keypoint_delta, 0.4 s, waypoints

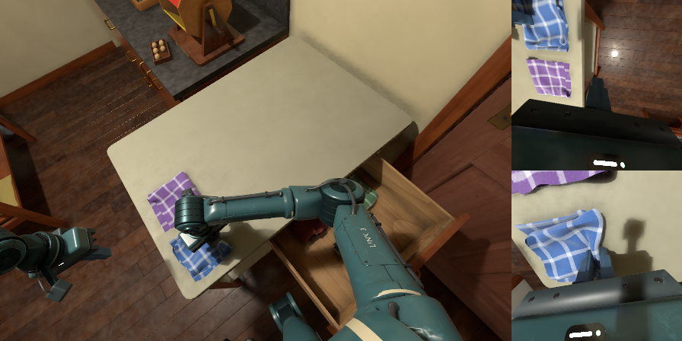R -179 661 121, -4 100 -3, 74 5 67, 12. L -405 548 67, 14 99 9, -87 17 -46, 0. Base. Camera 1505, -8 90 43, 100 9 0

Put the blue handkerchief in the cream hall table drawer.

R496503496506500505496500495 L500501500499499500499499500 B500500500
